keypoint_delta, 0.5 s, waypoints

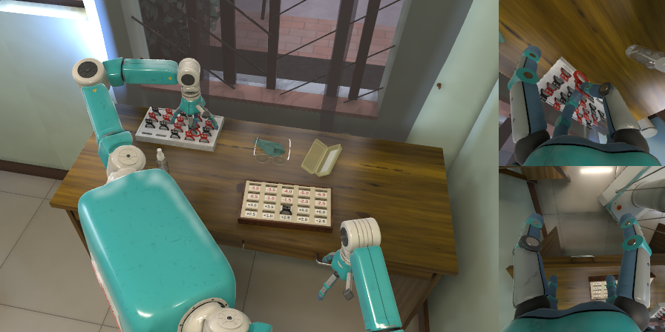R 239 1016 519, 0 100 0, -53 0 85, 126, tips 0 -73 123, 72 0 123, 0 72 123, -72 0 123. L -184 1034 1111, -1 100 -1, -17 -1 -98, 0, tips 0 7 123, 75 0 121, 0 -6 123, -77 0 121. Base. Camera 1197, 0 75 67, 100 0 0

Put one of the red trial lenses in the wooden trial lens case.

R500500500500500500500500500i500500500 L605502437502499501501499501t500493496i500500500m500509494r502500501 B500500500
